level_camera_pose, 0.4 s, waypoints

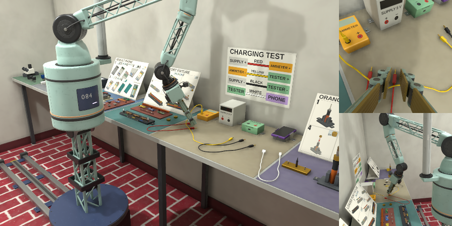R 122 615 1576, 49 87 6, 11 0 -99, 24. Base. Camera 670, 0 34 94, 100 1 0
R530654644549587506511500401024 B500500500

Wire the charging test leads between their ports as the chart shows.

R528660644549587505511500401024
